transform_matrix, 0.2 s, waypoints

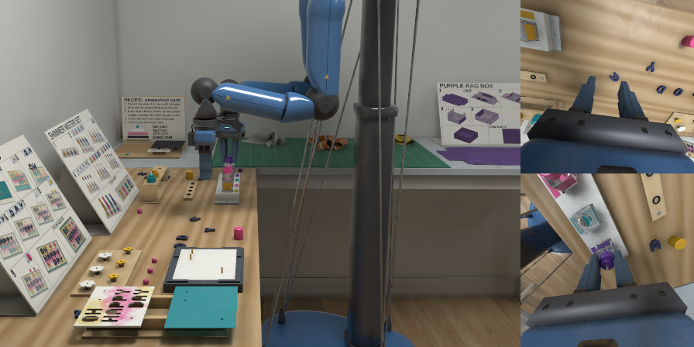R 334 -111 88, 0 0 -100, 95 -30 0, 26. L 383 258 126, 0 0 -100, 1 100 0, 40. Base. Camera 250 1959 536, -1 -97 -23, -100 1 1
right matrix: 0.298 0.955 0.001 0.334 0.955 -0.298 -0.003 -0.111 -0.003 0.002 -1.000 0.088; gripper: 0.026
left matrix: -1.000 0.006 -0.001 0.383 0.006 1.000 -0.001 0.258 0.001 -0.001 -1.000 0.126; gripper: 0.040
base: 0.000 0.000 0.000

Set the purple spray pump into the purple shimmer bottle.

right matrix: 0.711 0.704 -0.001 0.334 0.704 -0.711 -0.003 -0.111 -0.003 0.002 -1.000 0.087; gripper: 0.020
left matrix: -1.000 0.006 -0.001 0.384 0.006 1.000 0.000 0.258 0.001 0.000 -1.000 0.126
